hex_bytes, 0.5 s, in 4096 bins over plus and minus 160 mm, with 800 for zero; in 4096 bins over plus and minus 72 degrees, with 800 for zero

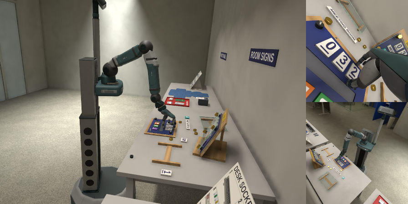R 146 578 1351, -3 98 -18, 99 0 -16, 37, tips 15 11 124, 15 82 125, 7 45 63. Base. Camera 606, 1 28 96, 100 -5 0

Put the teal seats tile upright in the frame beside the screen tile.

7E08007518008008009D98008008008008008008007F6883800800800
